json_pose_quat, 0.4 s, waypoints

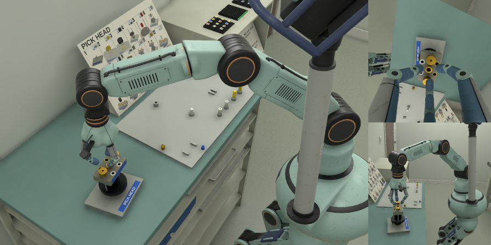R 364 518 190, 0 1 -100, 100 0 0, 31, tips 0 -23 147, 20 12 147, -20 12 146. Base. Camera -285 889 1041, 49 -52 -70, -72 -69 1
{"arm": {"position": [0.364, 0.518, 0.190], "rotation": [0.003, -0.706, -0.708, -0.003], "gripper": 0.031, "thumb": [0.000, -0.023, 0.147], "index": [0.020, 0.012, 0.147], "middle": [-0.020, 0.012, 0.146]}, "base": [0.000, 0.000, 0.000]}

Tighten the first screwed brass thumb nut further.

{"arm": {"position": [0.368, 0.508, 0.189], "rotation": [0.004, -0.421, -0.907, -0.003], "middle": [-0.021, 0.011, 0.147]}}
